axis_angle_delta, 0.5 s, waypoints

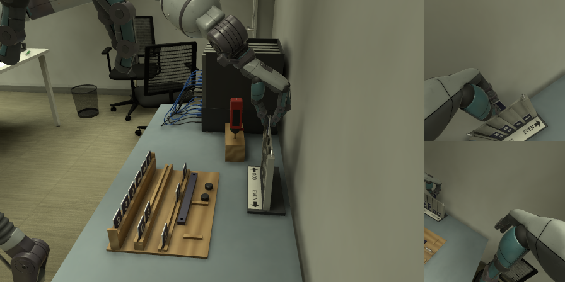R 605 -339 1340, 0 0 -100, 100 0 0, 119, tips 21 -14 152, 30 130 154, 6 130 155. L 897 149 1044, 5 0 -100, -99 9 -5, 0, tips 21 -47 153, 30 -67 155, 5 -68 154. Base. Camera 808 -720 1433, -7 88 -47, 100 8 0

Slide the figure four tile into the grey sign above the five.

right position: 0.0 0.0 0.0; rotation: 0.72 0.70 -0.02 0.1; thumb: 0.0 0.0 0.0
left position: 0.7 0.0 -2.1; rotation: 0.09 -0.04 1.00 4.8; gripper: 0.0; thumb: 0.2 -1.4 -0.5; index: -0.1 0.9 -0.3; middle: 0.0 0.6 -0.3
base: 0.0 0.0 0.0
